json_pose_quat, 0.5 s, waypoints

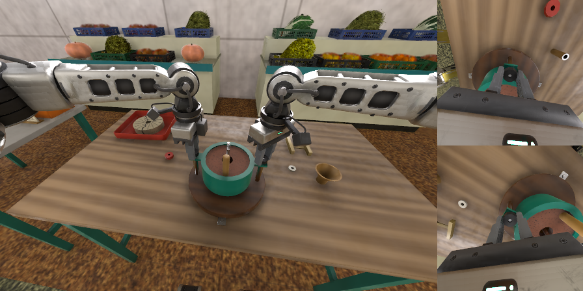R 429 -107 130, 0 1 -100, -60 80 1, 28. L 443 101 130, 0 0 -100, 99 -14 0, 27. Base. Head 3 41. Camera 124 5 439, 75 5 -66, 6 -100 0
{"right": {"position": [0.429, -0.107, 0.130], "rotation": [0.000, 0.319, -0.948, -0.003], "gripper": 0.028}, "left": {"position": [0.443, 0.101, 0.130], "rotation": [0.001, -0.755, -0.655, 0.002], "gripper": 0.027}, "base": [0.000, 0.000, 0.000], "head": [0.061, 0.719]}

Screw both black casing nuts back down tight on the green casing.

{"right": {"position": [0.429, -0.107, 0.131], "rotation": [-0.001, -0.207, -0.978, -0.002], "gripper": 0.000}, "left": {"position": [0.443, 0.101, 0.131], "rotation": [-0.003, -0.984, -0.180, 0.003], "gripper": 0.000}}
